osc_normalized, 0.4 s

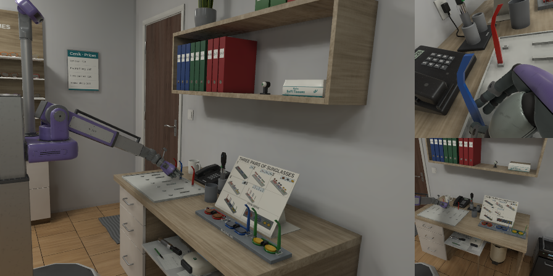R 802 -3 50, 79 7 -61, -1 -99 -12, 20, tips 14 30 122, 23 65 123, 6 65 123, -8 31 78, -18 33 70. Base. Camera -213 -1793 618, 56 82 -15, 83 -56 4

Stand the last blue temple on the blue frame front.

[0.006, 0.001, -0.001, 0.000, 0.000, 0.000, 0.62, 0.005, 0.011, 0.000, 0.000, -0.013, 0.000, 0.000, -0.013, 0.000, 0.000, 0.000, 0.000, 0.000, 0.000, 0.000, 0.000, 0.000, 0.000]
